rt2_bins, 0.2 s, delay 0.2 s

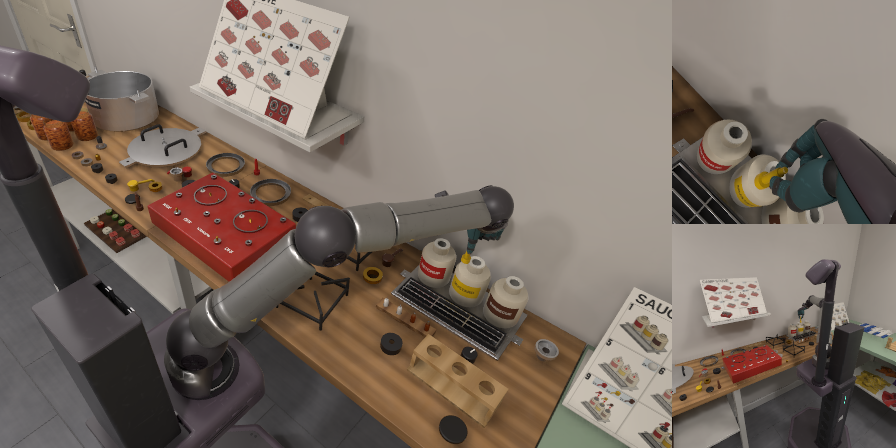R 649 -284 200, -1 0 -100, 97 23 0, 0, tips 17 36 124, 16 56 125, 6 45 63, -10 43 56, -22 42 51. Base. Camera -200 -519 942, 60 46 -65, 64 -77 5

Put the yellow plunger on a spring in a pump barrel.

0 129 127 127 128 128 129 255 128 126 129 128 130 129 128 128 128 128 128 128 128 128 128 128 128 128
